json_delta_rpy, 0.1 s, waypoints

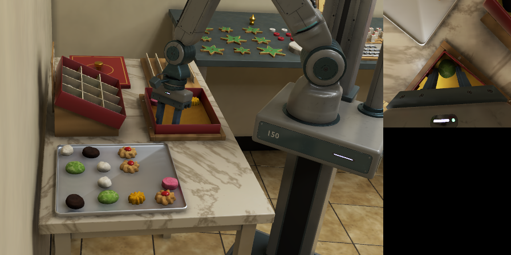R 251 -364 5, 16 -1 -99, -11 -99 0, 43. Base. Camera 1488 283 755, -80 -37 -47, -46 88 10

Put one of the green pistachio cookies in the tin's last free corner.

{"arm": {"position": {"x": 0.0, "y": -0.1, "z": 1.0}, "rotation": {"roll": -0.4, "pitch": -0.3, "yaw": 0.4}, "grip": 0.37}, "base": {"forward": 0.8, "left": 0.0, "turn_left": 0.0}}
